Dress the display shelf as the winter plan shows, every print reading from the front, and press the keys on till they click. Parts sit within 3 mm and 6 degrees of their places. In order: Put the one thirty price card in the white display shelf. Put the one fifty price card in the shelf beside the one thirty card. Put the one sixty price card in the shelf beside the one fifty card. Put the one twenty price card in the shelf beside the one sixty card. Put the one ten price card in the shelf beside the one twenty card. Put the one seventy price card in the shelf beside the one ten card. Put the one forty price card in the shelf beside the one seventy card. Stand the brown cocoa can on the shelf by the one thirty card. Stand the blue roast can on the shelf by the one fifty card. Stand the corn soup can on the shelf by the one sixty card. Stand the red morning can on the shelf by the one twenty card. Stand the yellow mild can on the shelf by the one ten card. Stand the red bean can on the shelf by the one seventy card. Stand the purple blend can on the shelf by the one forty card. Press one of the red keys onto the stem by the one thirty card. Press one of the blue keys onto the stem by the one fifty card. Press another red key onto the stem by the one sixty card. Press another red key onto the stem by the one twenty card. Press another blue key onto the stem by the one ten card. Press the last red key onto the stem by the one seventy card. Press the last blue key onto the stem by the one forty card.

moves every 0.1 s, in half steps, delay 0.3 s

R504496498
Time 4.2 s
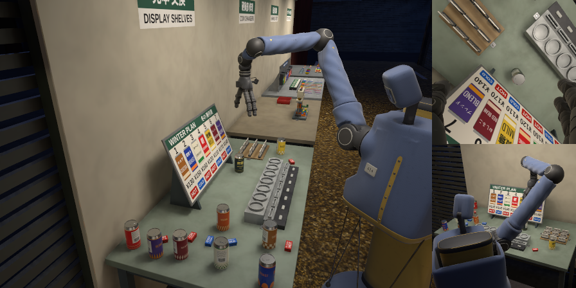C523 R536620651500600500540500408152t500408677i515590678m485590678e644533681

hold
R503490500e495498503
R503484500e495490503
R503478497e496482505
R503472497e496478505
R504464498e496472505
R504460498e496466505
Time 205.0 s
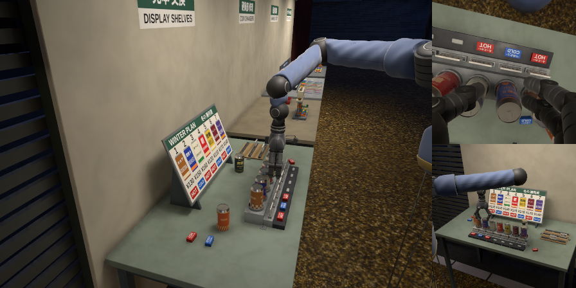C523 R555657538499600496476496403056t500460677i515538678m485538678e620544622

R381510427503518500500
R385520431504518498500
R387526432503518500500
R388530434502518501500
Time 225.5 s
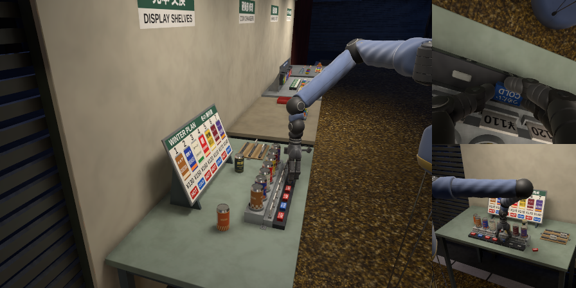C523 R594692589498600493494493400024t500476675i515509673m485536678e675544635

R501498496
hold
R500498497
hold
Ri500501500m500466488
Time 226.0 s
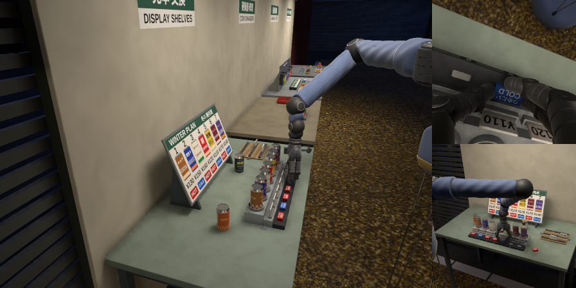C523 R594692589498600493494493400024t500476675i515509673m485536678e674544635

hold
R501500498
R499504502
R499506502
R500506500500502500500
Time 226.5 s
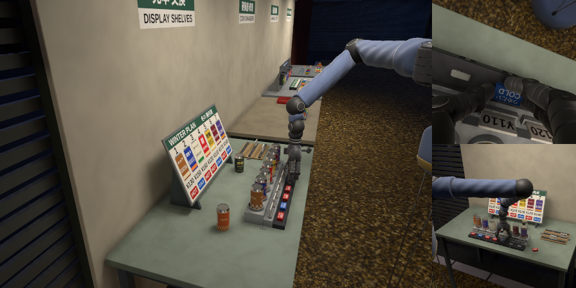C523 R593692589498600493494493400025t500476675i515510673m485536678e674544635

R501506498
R501506498
R501506498
R501504498
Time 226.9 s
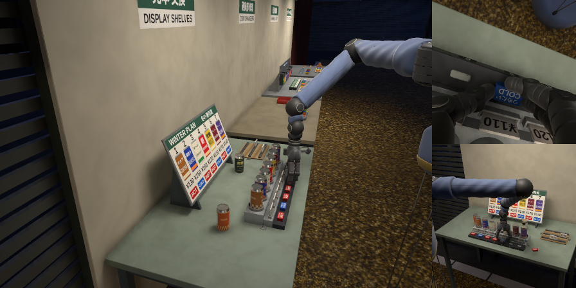C523 R593694589498600493494493400025t500476675i515510672m485536678e672544635

R501504498
R501506498
R501508498
R501510498
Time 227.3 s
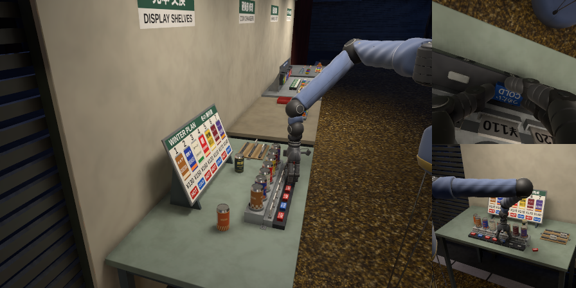C523 R593695589498600493494493400025t500476675i515510672m485536678e671544635

R501498498
R501498498500500500500t500522491i500498499m500471492
hold
R500498497
